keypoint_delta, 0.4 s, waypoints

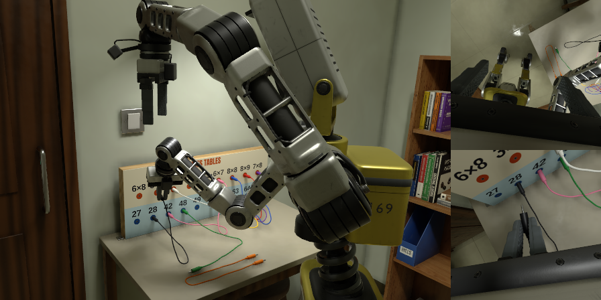R -196 481 1228, -17 88 44, 94 2 33, 10. L -151 145 864, 0 100 0, 9 0 100, 110. Base. Camera 668, 1 25 97, 100 -3 0

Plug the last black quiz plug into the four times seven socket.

R629492606492500491468499492 L500500500 B500500500
